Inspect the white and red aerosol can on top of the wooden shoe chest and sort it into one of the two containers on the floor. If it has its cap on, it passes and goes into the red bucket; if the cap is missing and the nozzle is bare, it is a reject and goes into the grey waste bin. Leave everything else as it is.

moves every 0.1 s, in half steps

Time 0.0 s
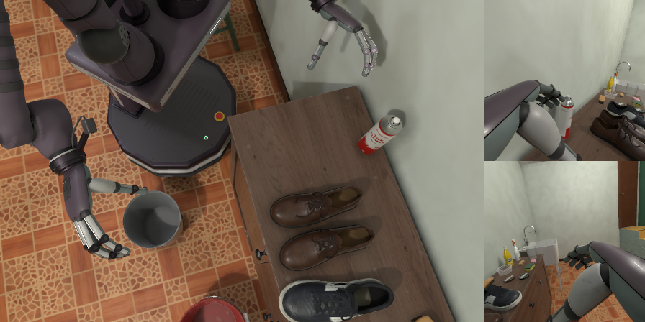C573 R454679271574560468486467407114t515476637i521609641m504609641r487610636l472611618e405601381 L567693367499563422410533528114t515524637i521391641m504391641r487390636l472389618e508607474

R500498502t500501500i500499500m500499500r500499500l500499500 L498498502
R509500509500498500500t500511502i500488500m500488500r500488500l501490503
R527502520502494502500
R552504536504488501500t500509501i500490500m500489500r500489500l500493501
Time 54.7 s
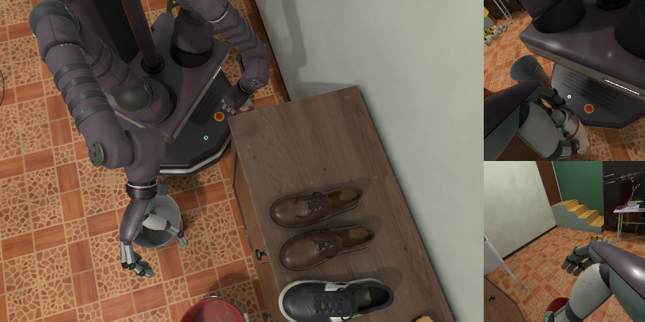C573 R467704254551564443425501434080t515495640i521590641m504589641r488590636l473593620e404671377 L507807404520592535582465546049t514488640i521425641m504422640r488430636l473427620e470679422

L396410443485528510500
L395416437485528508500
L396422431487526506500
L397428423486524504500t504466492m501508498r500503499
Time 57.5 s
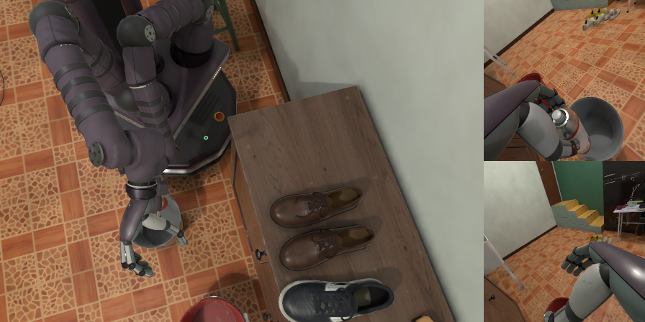C573 R467704254551564443425501434080t515495640i521590641m504589641r488590636l473593620e404672377 L429819304486598516506484599049t515488640i521425641m504423640r488431635l473427620e438709398

L468528479487482506500
L473524482489486506500e541504477
L474530486490486504500e580506465
L472532486490486504500e632514449
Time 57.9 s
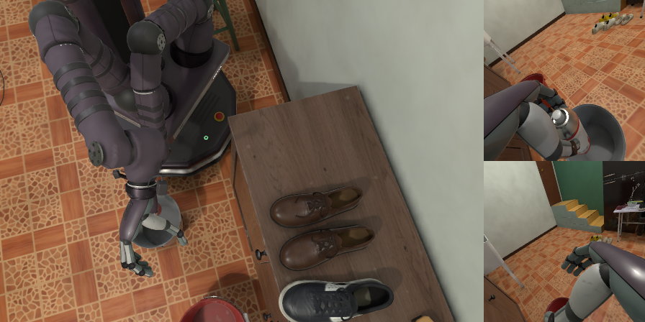C573 R467704254551564443425501434080t515495640i521590641m504589641r488590636l473593620e404672377 L424825301483598510498490599049t515488640i520425641m504423640r488431635l473427620e445709395

L464530479487484506500e660538438
L462520476485484508500e637550444
L471508480e586542464
Le540524482
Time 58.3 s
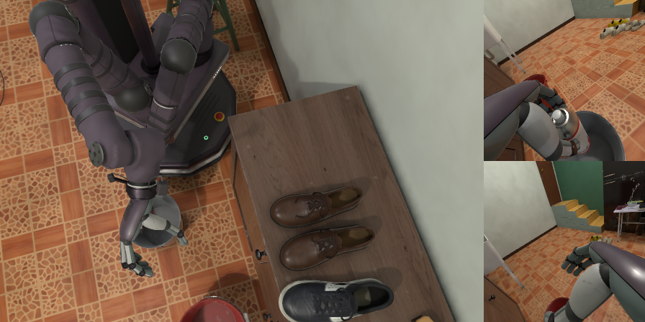C573 R467704254551564443425501434080t515495640i521590641m504589641r488590636l473593620e404672377 L418829297479598502490496599049t515488640i520425641m504423640r488431635l473427620e466715386

hold
L498496500498498500500
R500498502 Lt503466492r501503499
hold
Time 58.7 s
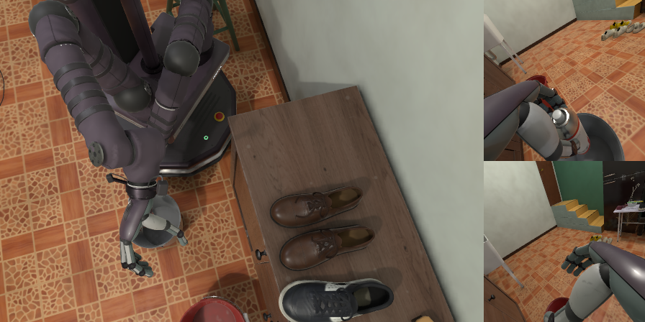C573 R467704254551564443425501434080t515495640i521590641m504589641r488590636l473593620e404671377 L418829297479598501489497599049t515488640i520425641m504423640r488431635l473427620e468717385

hold
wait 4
L501496504
hold
hold
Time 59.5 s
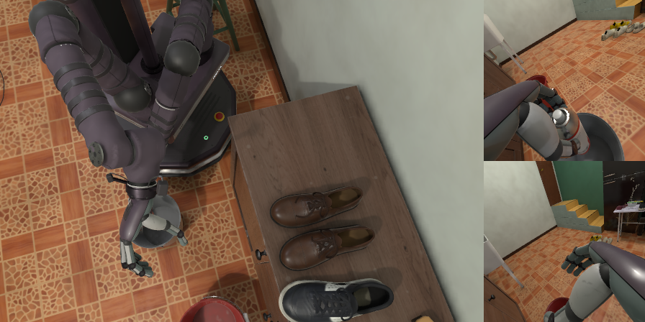C573 R467704254551564443425501434080t515495640i521590641m504589641r488590636l473593620e404671377 L418829297479598500489497599049t515488640i520425641m504423640r488431635l473427620e468717385

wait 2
R500502502e500506498 L502502500e496504501
R500514502e500518498 L502514500e496516501
R500532502e500534498 L500530500e496532501
R500548502e500546498 L500546502e498548498
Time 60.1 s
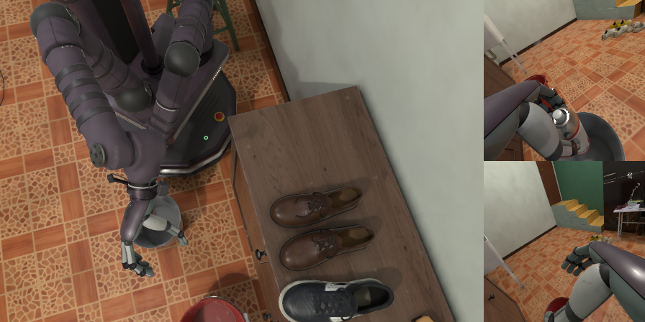C573 R467706254551564443425501434080t515495640i521590641m504589641r488590636l473593620e404674377 L418831297479598500489497599049t515488640i520425641m504423640r488431635l473427620e468719385

R500562502e502552498 L500560502e503562495
R500562502e502554500 L500560502e503562495
R500558502e500554500 L500558502e502558498
R498552502e500554500 L500552502e498554500
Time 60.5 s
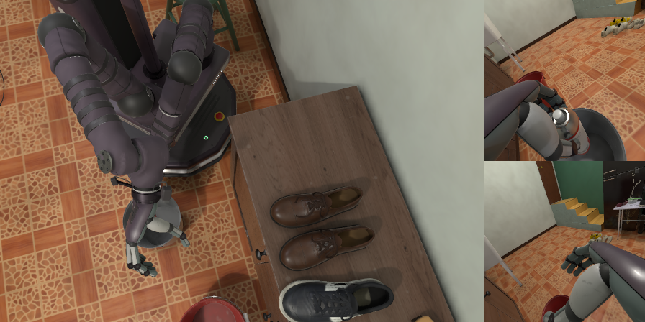C573 R467716254551564443425501434080t515495640i521590641m504589641r488590636l473593620e404682377 L418841297479598501489497599049t515488640i520425641m504423640r488431635l473427620e469729385

R499550504e500554498 L500550502e498552500
R498550502e500554498 L500548502e498552502
R500550502e500554498 L500548502e498552502
R500552502e502554498 L500550500e498552500
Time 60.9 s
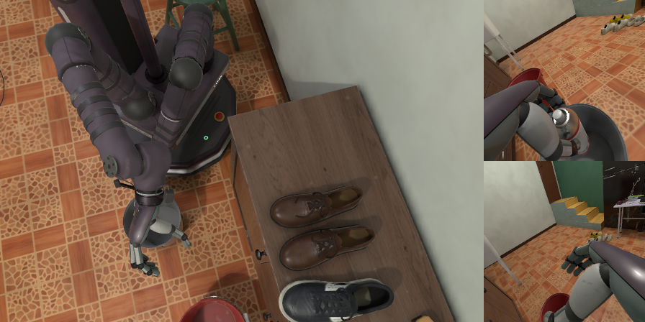C573 R467725254551564443425501434080t515495640i521590641m504589641r488590636l473593620e404691377 L418850297479598501489497599049t515488640i520425641m504423640r488431635l473427620e469737385

R500550502e502554498 L500550500e496552501
R500546502e500554498 L500546500e494548503
R500534502e500552498 L500534502e493538507
R500520502 Le493524505
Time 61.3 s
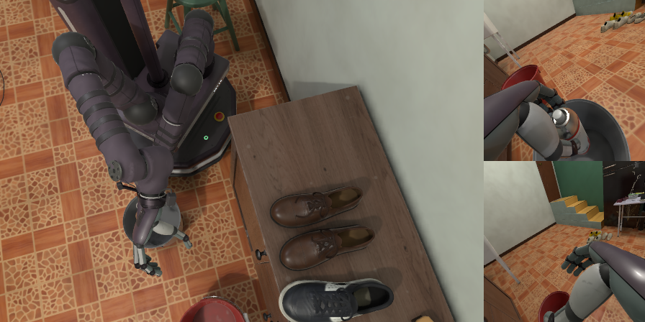C573 R467733254551564443425501434080t515495640i521590641m504589641r488590636l473593620e404699377 L418858297479598501489497599049t515488640i520425641m504423640r488431635l473427620e468745385

hold
hold
hold
L500500500
L500514500500500502500
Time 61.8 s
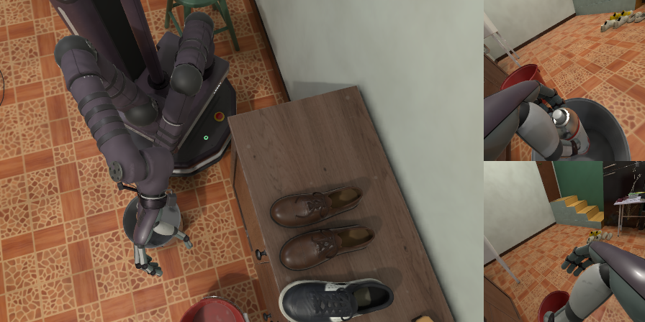C573 R467734254551564443425501434080t515495640i521590641m504589641r488590636l473593620e404702377 L418859297479598500489497599049t515488640i520425641m504423640r488431635l473427620e468746386

L498530500
L498552502499500504500
L498568502
L496588503499500504500e539588466
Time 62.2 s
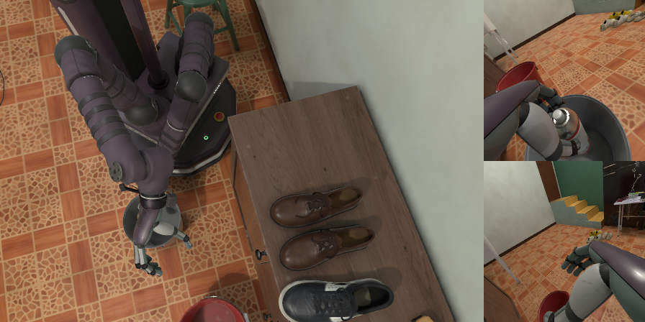C573 R467734254551564443425501434080t515495640i521590641m504589641r488590636l473593620e404702377 L418866297478597500489497599049t516488640i520425641m504423640r488431635l473427620e472753382

L496602501497500507500e535602466
L496616501
L498620500497500507500
L498618500
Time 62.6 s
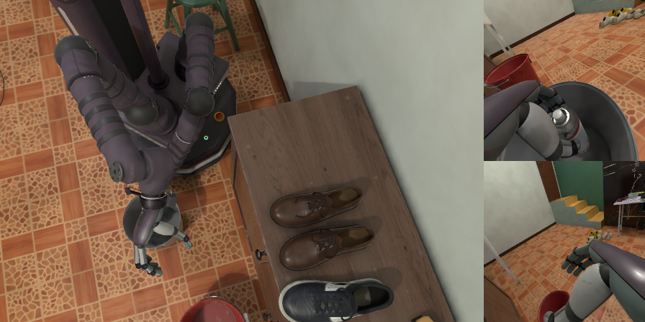C573 R467734254551564443425501434080t515495640i521590641m504589641r488590636l473593620e404702377 L417884297475597500490498599049t516488640i520425641m504423640r488431635l473427620e477770377

L500608502
Re498500498 L500592502e503594493
L500578502e498576498
L498560500
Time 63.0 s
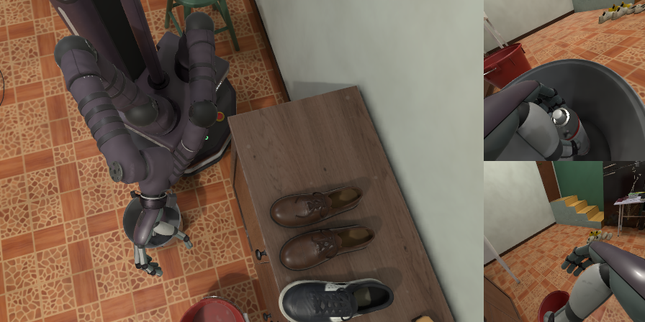C573 R467734254551564443425501434080t515495640i521590641m504589641r488590636l473593620e404702377 L417900297474597499490498599049t516488640i520425641m504423640r488431635l473427620e479787376

L500544500
L500526500t501466492i499527491r500503500
hold
L500502502
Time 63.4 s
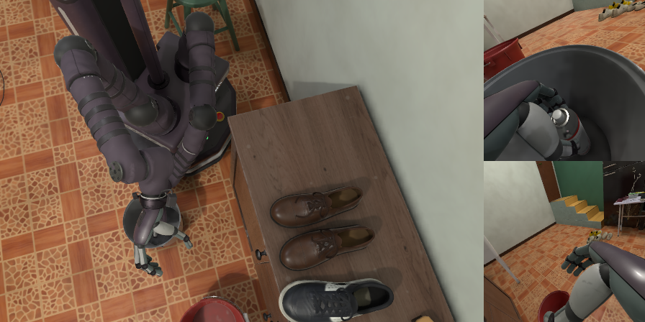C573 R467734254551564443425501434080t515495640i521590641m504589641r488590636l473593620e404701377 L417906297474596499490498599049t515488640i521425641m504423640r488431635l473427620e478793376

Lr500501500
hold
hold
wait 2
L500496498
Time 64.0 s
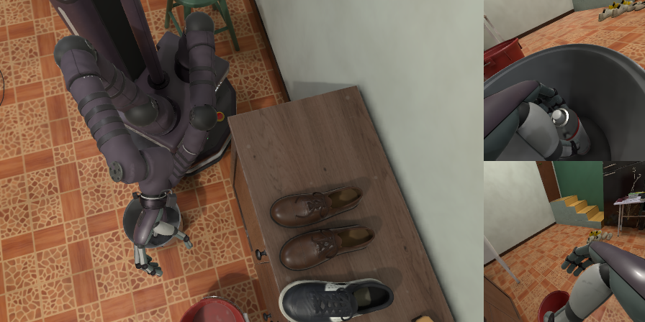C573 R467734254551564443425501434080t515495640i521590641m504589641r488590636l473593620e404701376 L417906297474596499490498599049t515488640i521425641m504423640r488431635l473427620e478793376

hold
hold
L500496500
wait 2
L500498500
L500502500
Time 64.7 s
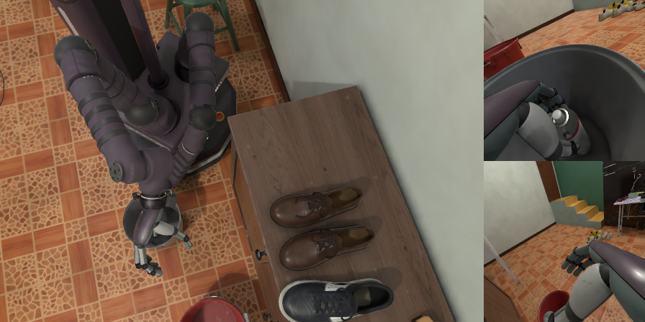C573 R467734254551564443425501434080t515495640i521590641m504589641r488590636l473593620e404701376 L417906297474596499490498599049t515488640i521425641m504423640r488431635l473427620e478793376

L500508500
L500510502
L500512502
L500512502
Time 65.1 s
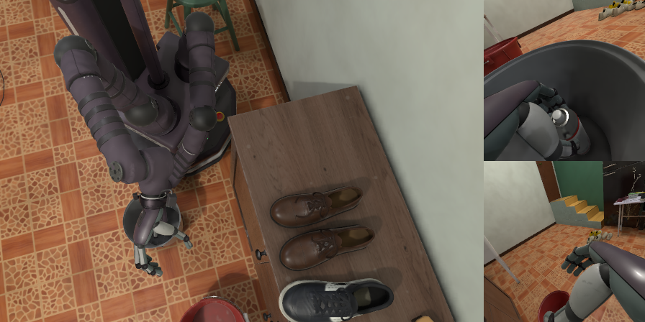C573 R467734254551564443425501434080t515495640i521590641m504589641r488590636l473593620e404701376 L417909297474596499490498599049t515488640i521425641m504423640r488431635l473427620e478795376

L500514500
L500512500t503466492m500507498
L500496502
hold
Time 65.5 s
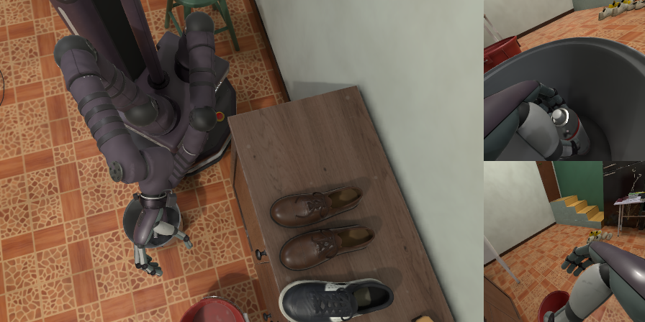C573 R467734254551564443425501434080t515495640i521590641m504589641r488590636l473593620e404701376 L417909297474596499490498599049t515488640i521425641m504423639r488431636l473427620e478796376

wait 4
L500498500t502477496i499518495m500505499
Lt500495500i500504499m500501500r500501500
Lt500501500i500499500m500498500r500498500l500498500
Lt500503500i500496500m500496500r500496500l500496500
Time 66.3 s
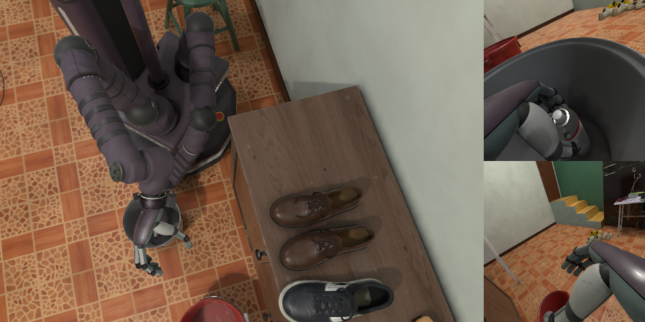C573 R467734254551564443425501434080t515495640i521590641m504589641r488590636l473593620e404701376 L417909297474596499490498599052t515490640i521424641m504422640r487430636l473426620e478796376

Lt500507499i500494500m500493500r500493500l500491500
Lt500512499i500491499m500491500r500488500l500490500
Lt500507500i500496500m500497501
Lt500502500m500503501
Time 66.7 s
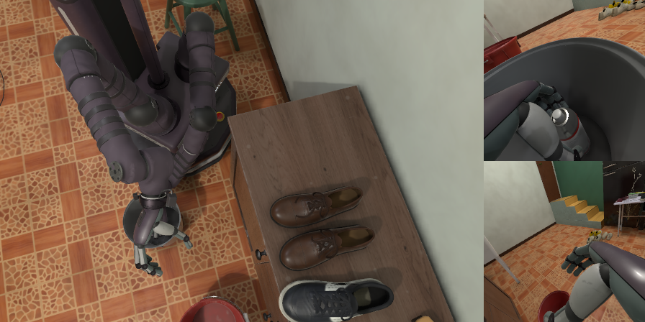C573 R467734254551564443425501434080t515495640i521590641m504589641r488590636l473593620e404701376 L417909297474596499490498599071t515500639i521415640m504413640r487418636l473415620e478796376

Li500502500l500499500
Lt500499500
L500494500t500502500i500498500m500498500r500497500l500497500
L500478500
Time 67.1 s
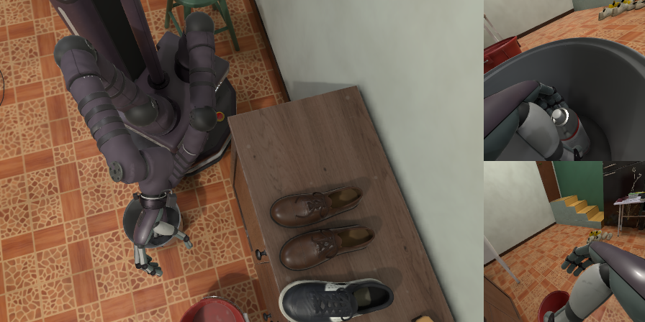C573 R467734254551564443425501434080t515495640i521590641m504589641r488590636l473593620e404701376 L417909297474596499490498599067t515499640i521417640m504417641r487416636l473414620e478796376

L500456500t500505500i500495500m500495500r500495500l500495500
L500426500i500497500
L500402502t500505500i500495500m500495500r500495500l500495500e502406500
L500378500e499386504
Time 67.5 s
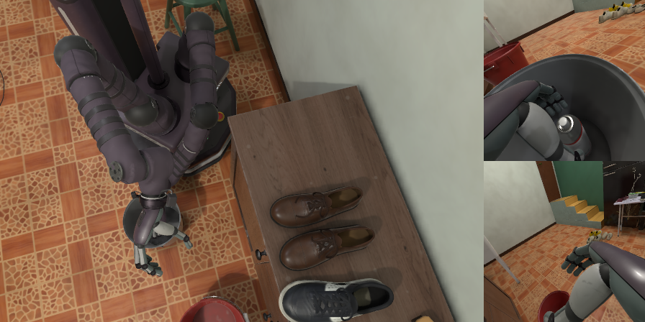C573 R467734254551564443425501434080t515495640i521590641m504589641r488590636l473593620e404701376 L417899297474596499490498599078t515505640i521411641m504412641r487411636l473408621e480787376

L500366502t500505500i500495500m500495500r500495500l500495500e490370512
L500358502
L500354502t500505500i500495500m500495500r500495500l500496500
L500352502l500497500
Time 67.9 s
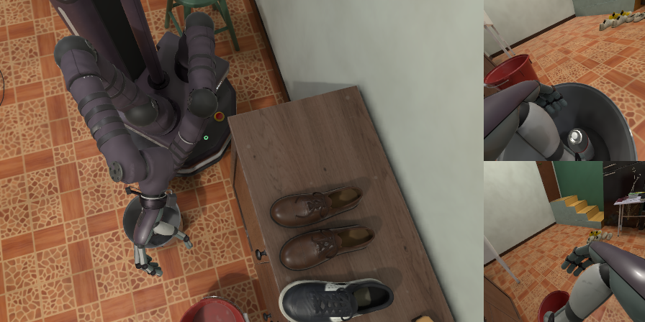C573 R467734254551564443425501434080t515495640i521590641m504589641r488590636l473593620e404702376 L417878296473596499489499599089t515510640i521406641m504406641r487405636l473403621e479766378

L500352502t500505500i500495500m500495500r500495500l500495500e462368544
L500356502l500497500
L498364502t500505500i500495500m500495500r500495500l500497500
L498384502r500497500l500497500
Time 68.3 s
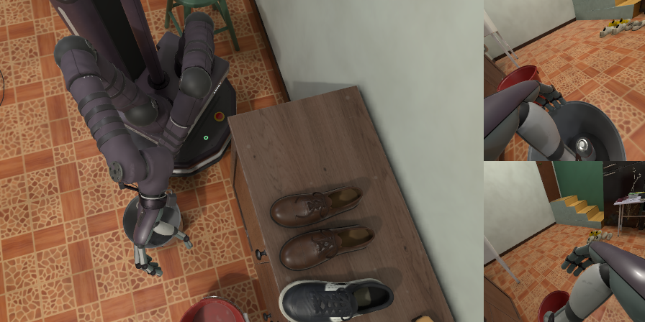C573 R467734254551564443425501434080t515495640i521590641m504589641r488590636l473593620e404702376 L417855297474596499489498599101t515516640i521400641m504401641r487399636l473397620e474746386

L498408500e441424548
L498442502
hold
L500488502
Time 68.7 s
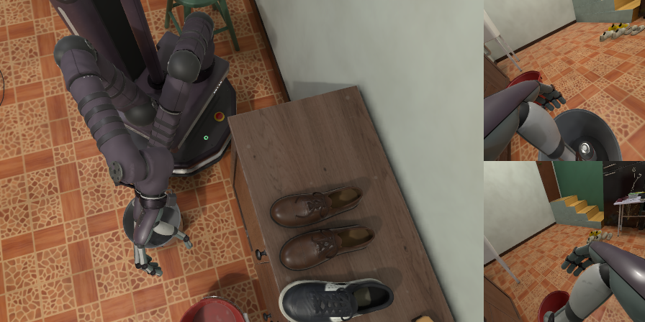C573 R467734254551564443425501434080t515495640i521590641m504589641r488590636l473593620e404701376 L417843297473596499490498599105t515518640i521398641m504399641r487398636l473395620e467737391

hold
hold
hold
hold
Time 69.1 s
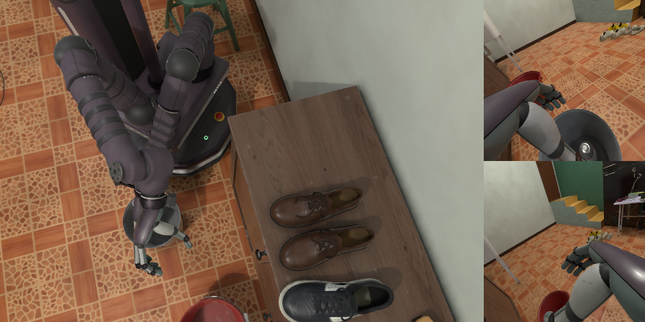C573 R467734254551564443425501434080t515495640i521590641m504589641r488590636l473593620e404701376 L417843297474596499490498599105t515518640i521398641m504399641r487398636l473395620e466736392

hold
hold
hold
hold
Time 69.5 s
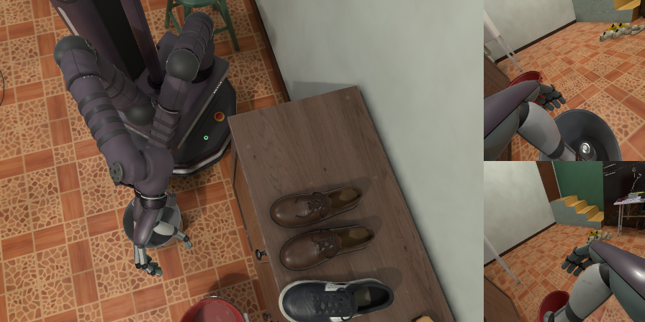C573 R467734254551564443425501434080t515495640i521590641m504589641r488590636l473593620e404701376 L417843297474596499490498599105t515518640i521398641m504399641r487398636l473395620e466736392

hold
hold
hold
hold
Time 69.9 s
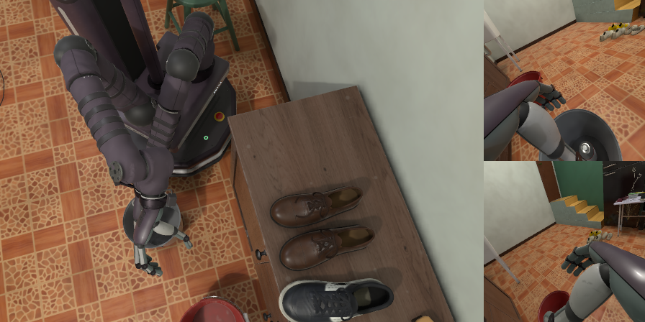C573 R467734254551564443425501434080t515495640i521590641m504589641r488590636l473593620e404701376 L417843297474596499490498599105t515518640i521398641m504399641r487398636l473395620e466736392

done
